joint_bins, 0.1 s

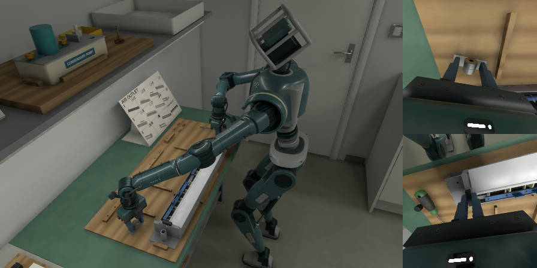R joints 71 4 -88 108 -107 97 -77, 298 66 915, 0 -1 -100, 0 100 -1, 11. L joints 71 59 -92 26 102 -74 130, 442 666 848, 0 0 -100, -27 -96 0, 46. Torso joints 418. Base. Camera -116 1262 1828, 32 -75 -58, -93 -37 -3

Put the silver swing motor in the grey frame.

128 128 128 128 128 128 128 0 128 128 128 128 128 128 128 13 128 128 128 128
